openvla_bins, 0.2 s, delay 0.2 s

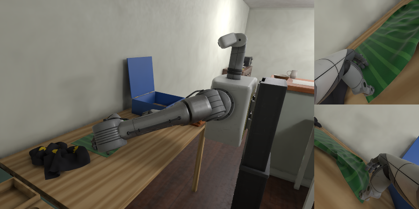R -74 136 1552, -54 74 39, -79 -61 8, 66, tips 12 9 134, 25 91 135, 6 92 135, -11 92 132. L -307 255 1194, -8 95 31, 80 25 -55, 68, tips 12 -7 134, 25 -92 135, 6 -92 135, -12 -92 132. Base. Camera 1426, 7 -95 -31

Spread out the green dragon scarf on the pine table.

130 127 131 128 128 128 178 128 129 128 128 128 128 128 128 128 128 128 128 125 129 123 128 128 128 136 128 120 128 128 132 128 128 131 128 128 132 128 128 128 128
